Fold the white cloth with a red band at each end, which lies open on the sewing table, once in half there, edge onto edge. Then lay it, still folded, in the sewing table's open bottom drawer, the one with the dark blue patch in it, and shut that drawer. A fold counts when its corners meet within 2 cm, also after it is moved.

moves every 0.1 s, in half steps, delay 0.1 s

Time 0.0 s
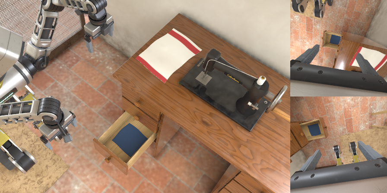C560 R437769357500600500436500423110e369739360 L467750455500600500563500577110e416729493

hold
R500496500 L500496500
R500482500e500482500 L500482500e500482500
R500466500e500464500 L500466500e500464502
R500452500e502456500 L500452500e500454500
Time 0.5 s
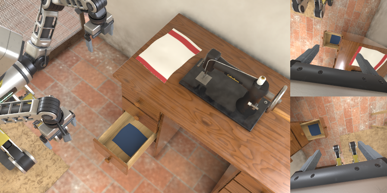C560 R437765357500600500436500423110e369735360 L467746455500600500563500577110e416725493

R500446500e506462504 L500446500e500454494
R500452500e504462504 L500450500e500456496
R500458500e502460502 L500458500e500458498
R502460500e500458500 L500462500e500460502
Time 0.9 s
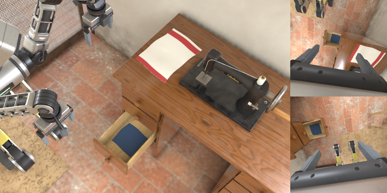C560 R437756357500600500436500423110e370729361 L467736455500600500563500577110e416718492

R500458500e500458500 L500460500e500458500
R500460500e498458498 L500460500e500460502
R500470500e492454494 L500470500e500462506
R500486500e492466494 L500486500e500476508
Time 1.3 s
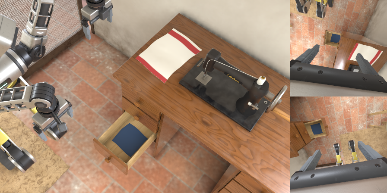C560 R437747357500600500437500423110e369718360 L467727455500600500563500577110e416707493

hold
hold
hold
R500498500
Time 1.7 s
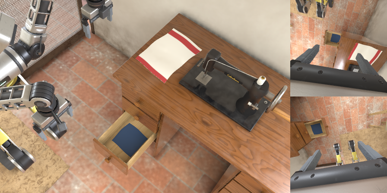C560 R437746357500600500436500423110e369716360 L467727455500600500563500578110e416706494

hold
L502498504
L507498514496498498500
L516498531492494496500
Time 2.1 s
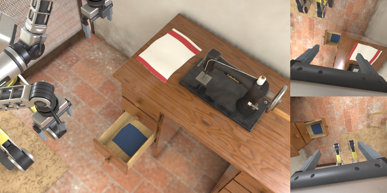C560 R437746357500600500436500423110e369716360 L468727456501600499563500578110e416707494

L523500547488492493500
L532504564485488489500e493522544
L537508580483486489500e491530552
L542516595481486487500e495540558
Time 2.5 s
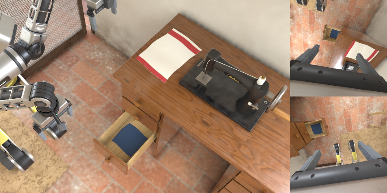C560 R437746357500600500436500423110e369716360 L473727467507599490558504582110e416710500

L548528603479484487500e496552562
L552542609477484487500e500562564
L556558610479484489500
L558576604479486491500
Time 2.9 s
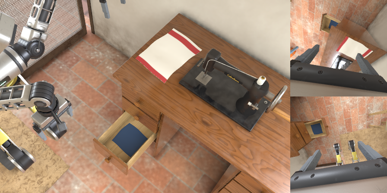C560 R437746357500600500436500423110e369716360 L483734489518595476549513586110e415721513

L561592594481488491500
L565606578485490491500
L569614556486494493500
L572618532490500493500e543588511
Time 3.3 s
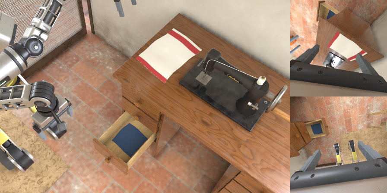C560 R437746357500600500436500423110e369716360 L498758509526589463543524587110e421743525

L574616508494504494500e548586499
L575610482498506494500e553578487
L574596462502510492500e553566477
L571580448505514490500e554552469
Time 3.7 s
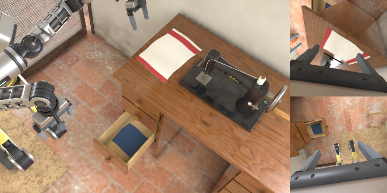C560 R437746357500600500436500423110e369716360 L514781507529587459548524584110e432760522

L568564438507516490500
L564548434509516489500
Re500498500 L560532431511516487500e547520457
L552516433513516487500e539510458
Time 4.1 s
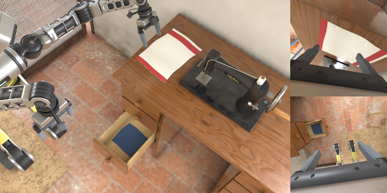C560 R437746357500600500436500423110e369716360 L526791495530587460559516579110e440767516

L546502439511514487500e536502460
Re500502500 L537500448511512489500e526500467
L528496460509510489500e520496473
L522494471506506492500e513500479
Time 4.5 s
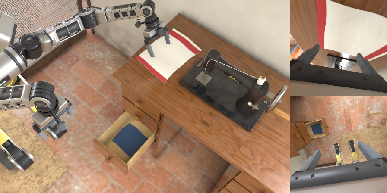C560 R437746357500600500436500423110e369716360 L536792481535587464568503573110e449768506

L513496481504504496500e509500485
L505498490e502500494
Le498500500
hold
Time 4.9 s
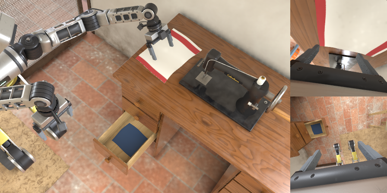C560 R437746357500600500437500423110e369716360 L538792479536587466569500572110e450768504

hold
L502514506502500502500
L505530510504500504500
L507548516508500506500
L507556518508500508500
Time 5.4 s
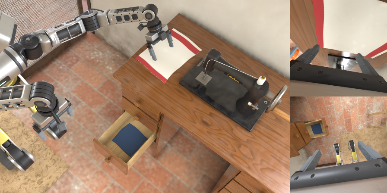C560 R437746357500600500436500423110e369716360 L538795480534588467569500572110e451768503

L505552514506500506500
L504542508504500502500
L500530502
L500522500
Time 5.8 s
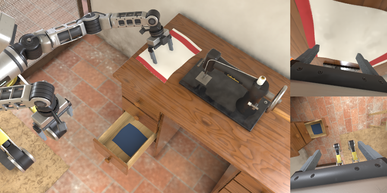C560 R437746357500600500436500423110e369716360 L539805483531591470569500572110e452770501

L500518500
L500514502
L500508500
hold
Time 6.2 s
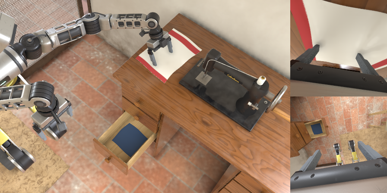C560 R437746357500600500436500423110e369716360 L539809483531590470569500572110e451771502

hold
L493506488502492502500
L486504473502484502500
L480504461500478502500
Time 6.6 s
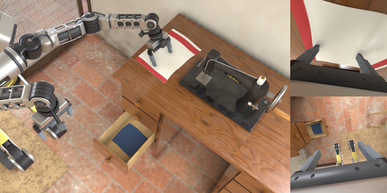C560 R437746357500600500436500423110e369716360 L538809480532591473565500576110e450771504

L477504457500476500500
L475504452500474500500
L475504450500472502500
L475504450500472502500
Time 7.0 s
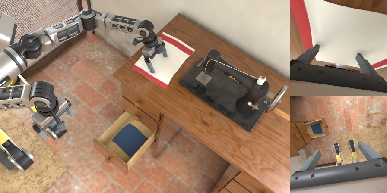C560 R437746357500600500436500423110e369716360 L533809471537591479550500587110e447771509

L473504452500474500500
L473504452500474500500
L475504454500472502500
L477504457500476502500
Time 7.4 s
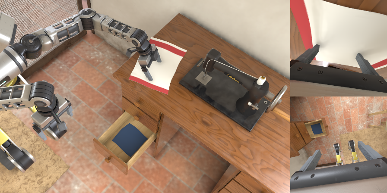C560 R437746357500600500436500423110e369716360 L528809461540590486532500595110e447771509

L482500465500480500500
L489486479e508494492
L496470496500496502490
L505458520500500502491
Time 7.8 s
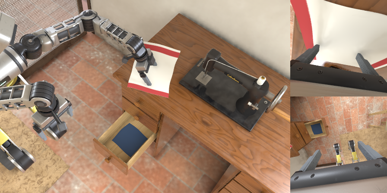C560 R437746357500600500436500423110e369716360 L525807457541591490523500597110e448771507

L511460545502502504476
L520470575502502508500
L524478594501504510468
L528486602501504510500
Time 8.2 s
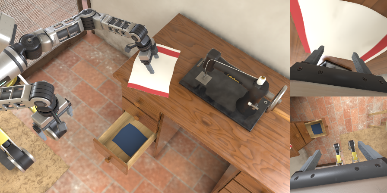C560 R437746357500600500436500423110e369716360 L528799468537592491525500597070e448769507

L528486602504504508485
L526486598504502508500
L525486588504502508494
L518490567504502506500
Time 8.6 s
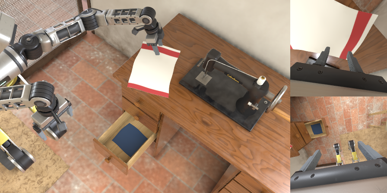C560 R437746357500600500436500423110e369716360 L535796492530595491527501596046e451767504

L511494545
L507496522502500500500
hold
hold
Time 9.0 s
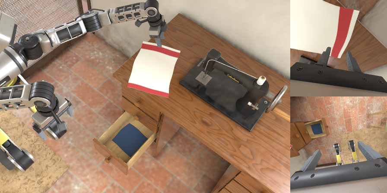C560 R437746357500600500436500423110e369716360 L536795498528596492528500596046e452766501

hold
L504516508
L509532515500498502500
L511542521500496504500
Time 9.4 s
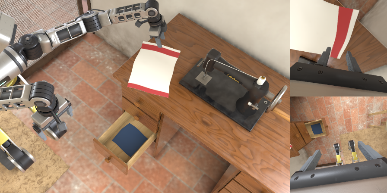C560 R437746357500600500436500423110e369716360 L537798499528596492527500596046e453767500

L509544517502496502500
L507542512
L504534506
L500526500
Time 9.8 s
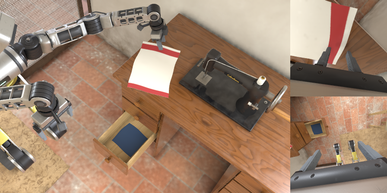C560 R437746357500600500436500423110e369716360 L538806502527596493526500597046e453768499

L500518500500500500491
L500510498
L498504496500500500489
L498504494
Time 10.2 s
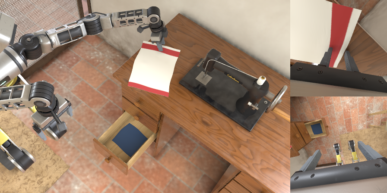C560 R437746357500600500436500423110e369716360 L538809501527596493526500597027e453770500

L498504496500500502490
L498504494
L498504494500500500491
L498504492
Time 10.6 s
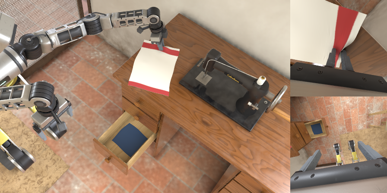C560 R437746357500600500436500423110e369716360 L538809500527596493526500597006e452770500

L498504494500500500495
L498504492
L498504494
L498502496
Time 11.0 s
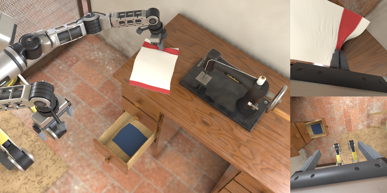C560 R437746357500600500436500423110e369716360 L538809499527596493526500597002e452770501

L500500496
L498488492
L497476488
L497470488
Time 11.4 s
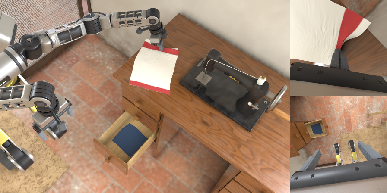C560 R437746357500600500436500423110e369716360 L537807497527596493526500597002e452770501

L497472488
L498484492
hold
hold
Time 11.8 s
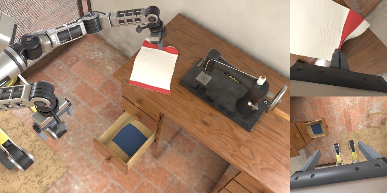C560 R437746357500600500436500423110e369716360 L537803496527596493526500597002e452769501

hold
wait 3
L497488488506498500500e500492504
L493472476512498501500
L487456457520498499500
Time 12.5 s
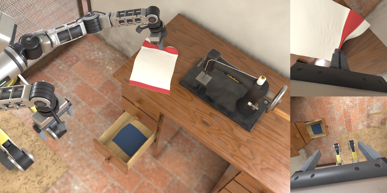C560 R437746357500600500436500423110e369716360 L537802495527596494525499597002e452768501

L485450445524498499500
L484456439530498498500
L484468439534498498500
L484484437536498496500
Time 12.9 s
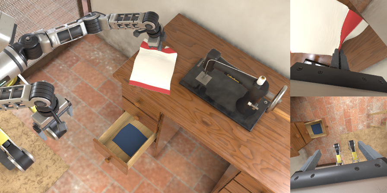C560 R437746357500600500436500423110e369715360 L533792483528595514523479595002e455766496

L484496435536498496500
L484506439534498496500
L486512441532498498500
L485524443524498499500e514506461
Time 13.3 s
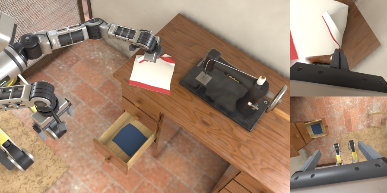C560 R437746357500600500436500423110e369715360 L530791471530588536521457588002e458767490

L485534443516500499500e512506469
L487538447510500499500
L487540449508500500500
L489534453506498500500
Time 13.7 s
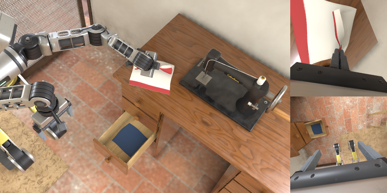C560 R437746357500600500436500423110e369716360 L527798458531582548520445581002e461770480

L490526459
L492520465502500500500
L492516471
L495508482
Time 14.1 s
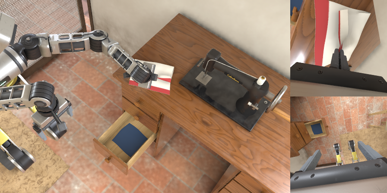C560 R437746357500600500436500423110e369716360 L525803450530581551519443580002e462772476

hold
L500500500
hold
L500502498500502500500
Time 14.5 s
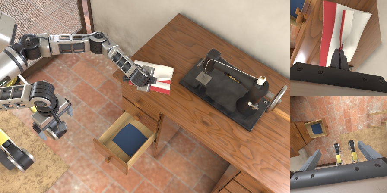C560 R437746357500600500436500423110e369716360 L524804448530581551520443579002e462772474

L495502490500508500500
L487502481500514500500
L483502477500516500500
L485504479500514500510
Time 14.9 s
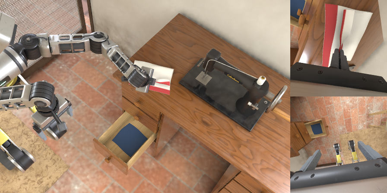C560 R437746357500600500436500423110e369716360 L523805446533581549524443578002e462773475

L491502487500508500500
L496498496500504500512
L500494498
L502490500
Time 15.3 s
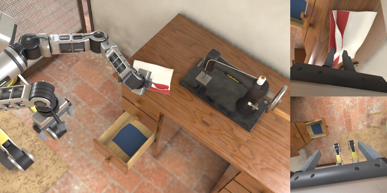C560 R437746357500600500436500423110e369716360 L521805443537581546529443576024e462773476

L500478498
L500468498500500502500
L500462502500510506500
L503466510499522512496
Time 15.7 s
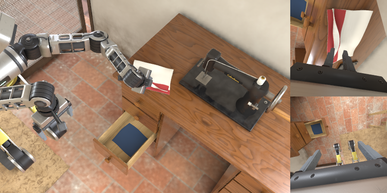C560 R437746357500600500436500423110e369716360 L521801442536581546530443576024e462771475

L505478518501540522500
L507492520500554530500
L507498524500562534500
L506498526500564536495
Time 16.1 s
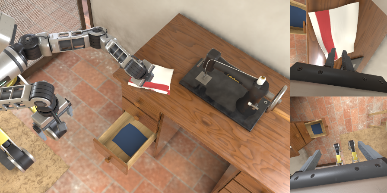C560 R437746357500600500436500423110e369716360 L522796446534587535562451561020e460768482

L506500528500562536500
L506500530500562536500
L506498530498564536500
L504498530498564534495
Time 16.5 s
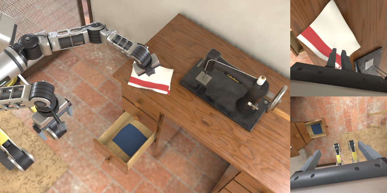C560 R437746357500600500436500423110e369716360 L523796452522595521593473525015e459767485

L502500528500560532500e502480492
L502498526500554530500e505480482
L503498520501540522500
L501500514501528514500
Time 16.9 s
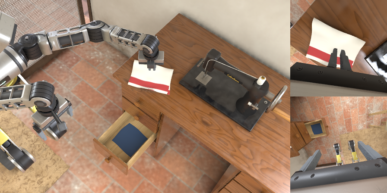C560 R437746357500600500436500423110e369716360 L524795458507599514599495485010e460763482

L502500506502514506500
L500500502
L500500500500500500500
hold
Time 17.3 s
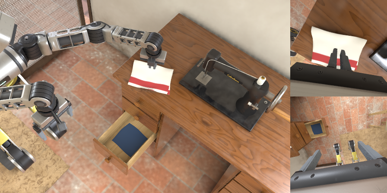C560 R437746357500600500436500423110e369716360 L524795459504599514597500476010e460763482

hold
L508504504504500498500
L517510509510500499503
L529518514518500497500
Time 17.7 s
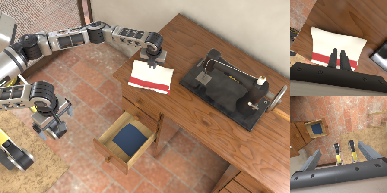C560 R437746357500600500436500423110e369716360 L525795460504599514597500476010e460763481

L539522518524500493496
L541522522527500492500
L539522520524500493500
L527524516518500495500
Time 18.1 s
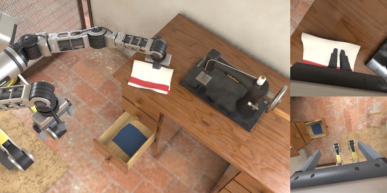C560 R437746357500600500436500423110e369716360 L533800464508595532597500476009e463762469

L515526509510500497500
L508528504
L502526500
L500522498
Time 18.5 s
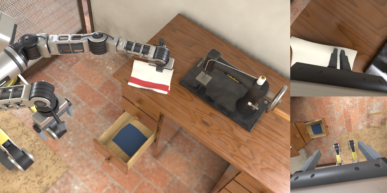C560 R437746357500600500436500423110e369716360 L536806466509592538597500476009e463765467

L500518500500500500521
hold
hold
hold
